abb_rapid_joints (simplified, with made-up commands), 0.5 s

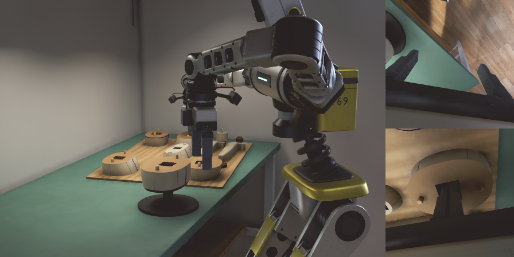R joints 118 111 -119 67 -98 83 -16, 176 -708 55, 0 0 -100, -43 -90 0, 3. L joints 132 54 -124 132 -71 76 -112, 320 200 199, 0 0 -100, 0 100 0, 110. Torso joints 378. Base. Camera 566 1414 524, -18 -96 -20, -98 18 0
T_ROB_R: MoveAbsJ [117.7,111.2,-119.5,67.2,-97.6,83.3,-15.7], v10, fine, tool0;
T_ROB_R: g_MoveTo 3.5;
T_ROB_L: MoveAbsJ [132.5,54.1,-124.5,131.7,-70.9,76.2,-112.0], v10, fine, tool0;
T_ROB_L: g_MoveTo 110.0;
Set_torso [378.1];
Set_base [0.0,0.0,0.0];

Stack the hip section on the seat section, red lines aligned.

T_ROB_R: MoveAbsJ [120.3,111.3,-123.9,66.1,-97.6,81.0,-16.1], v40, fine, tool0;
T_ROB_R: g_MoveTo 28.5;
T_ROB_L: MoveAbsJ [132.4,54.1,-124.5,131.7,-71.0,76.1,-112.0], v10, fine, tool0;
Set_base [-0.1,0.0,0.0];
